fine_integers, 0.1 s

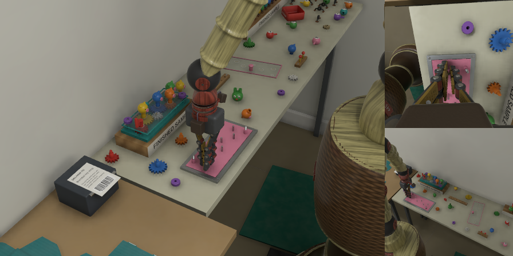R 507 132 37, -1 -1 -100, 97 -26 -1, 5. Base. Camera 247 1080 931, 23 -75 -62, -96 -28 -2
50658,13236,3702,-24878,-19143,212,454,0,0,0

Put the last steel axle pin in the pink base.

50679,13201,3242,-24882,-19153,184,0,-2,-3,1
